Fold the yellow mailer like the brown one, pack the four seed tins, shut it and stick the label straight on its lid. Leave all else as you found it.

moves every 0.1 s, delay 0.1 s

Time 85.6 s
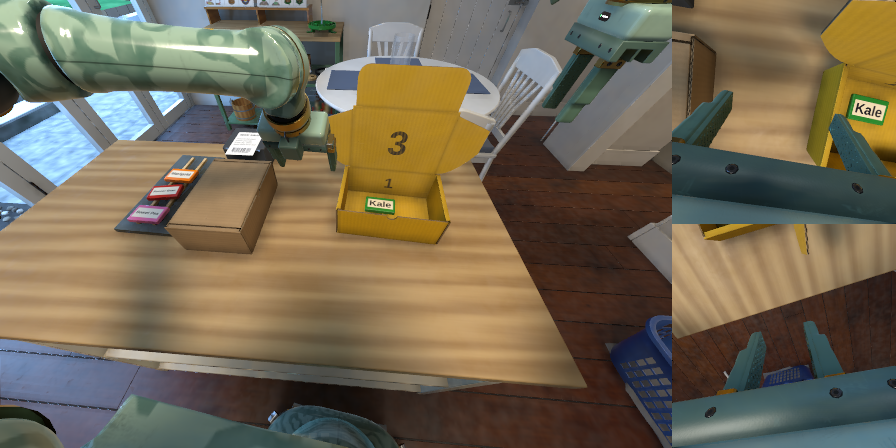C550 R589539342500600500517500598041e599511275 L479570351508592538599499484100e410512307

L433500512494498502500
L433500515495498501500e464509478
L433500517495499501500e470507479
L434499518495499501500e477508483
L436499518495499502500
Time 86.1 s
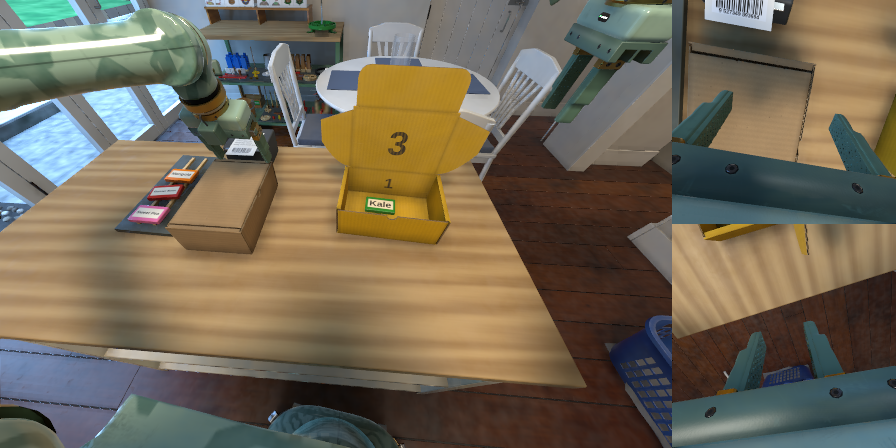C550 R589540342500600500517500598041e599511276 L443570359506596529599499485100e388517296

L436500518495498502500
L436500518495498501500
L435500518495499501500
L435500518495499502500
L440505517495499502500
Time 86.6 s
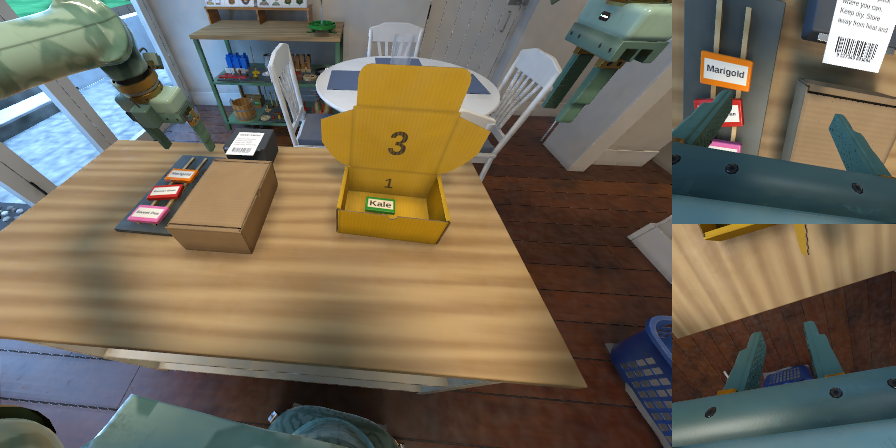C550 R589539342500600500517500598041e599511275 L408570369504598518599498488100e382522291

L458523511497499501500
L477538506499499501500
L490529502
hold
hold
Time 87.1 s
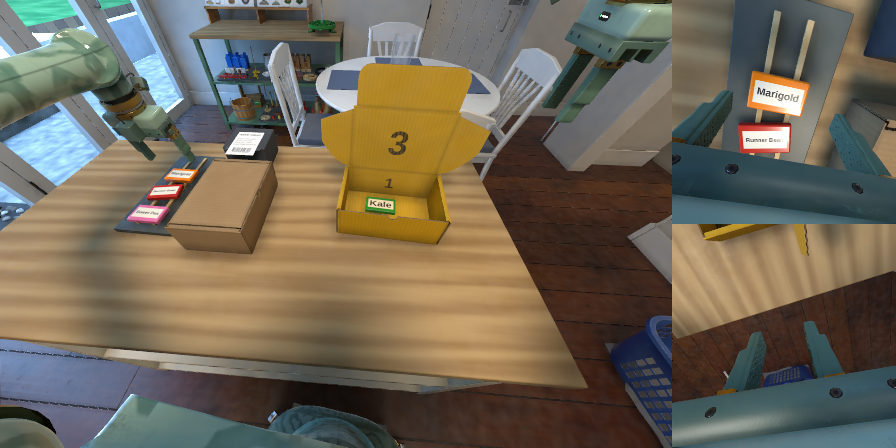C550 R589539342500600500517500598041e599511275 L392582373503599514599499489100e384527294

hold
L498517502e502504503
L496533504e504509505
L497534503
L498525500
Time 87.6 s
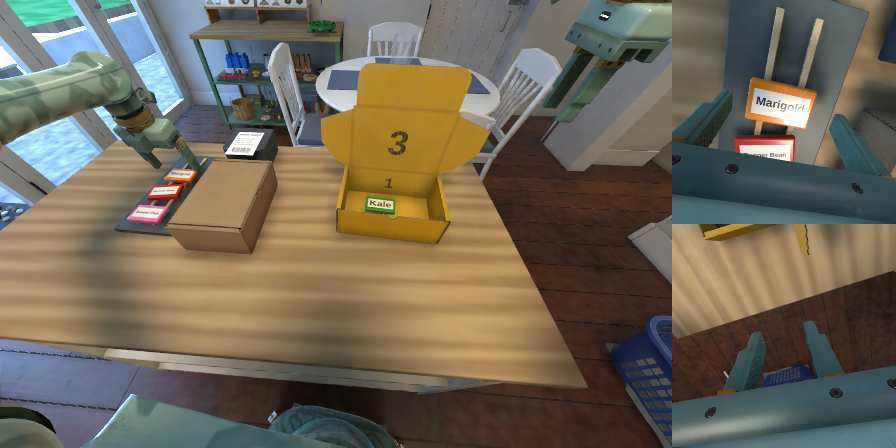C550 R588539342500600500517500598041e599511275 L391591375502599514599499489100e385529295

L499513499
L500504499
hold
L500499499500500500469
hold
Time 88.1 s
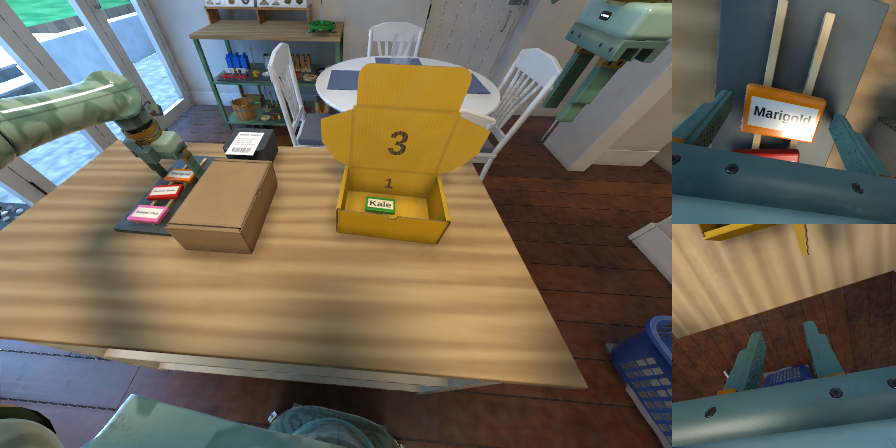C550 R588539342500600500517500598041e599510275 L391596375502599514599499489098e385532296

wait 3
L500499500500500500494
L500496500
L501482499
L500470499
L500476499
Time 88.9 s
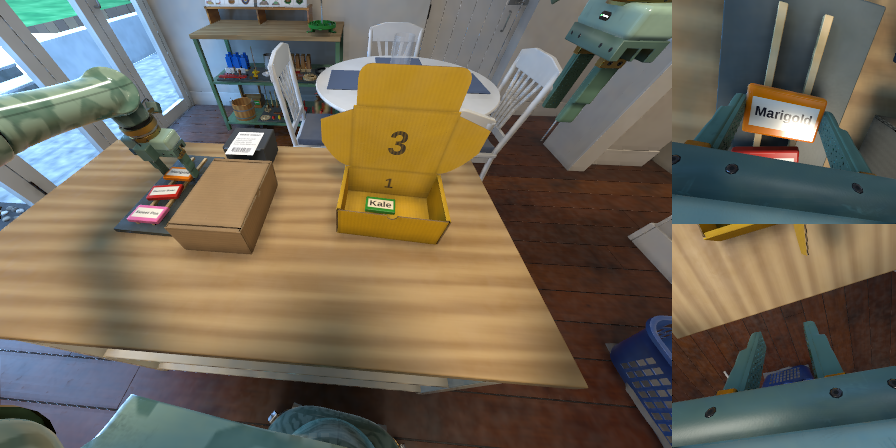C550 R588539342500600499517500598041e599510275 L391593375502599514599499489074e385531295

hold
hold
hold
L507473497
L517452494500501500500
